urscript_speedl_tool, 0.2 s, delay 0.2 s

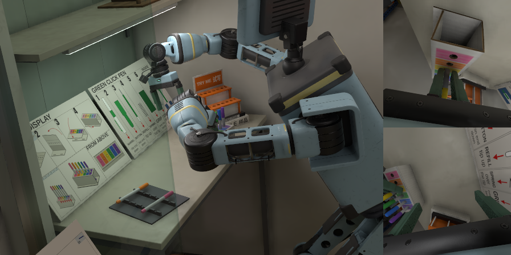R -146 679 1937, 20 97 -13, -81 24 53, 110. L -1 745 1813, 37 74 56, -84 1 54, 16. Base. Camera 824, -4 37 93, 99 10 0

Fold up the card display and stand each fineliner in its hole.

speedl(in_tool([0.000, 0.000, 0.000, 0.00, 0.00, 0.00]), a=5) # right
rq_move(0) # right
speedl(in_tool([0.078, 0.008, -0.126, -0.02, 0.19, 0.02]), a=5) # left
rq_move(216) # left
set_base([0.000, 0.000, 0.00])
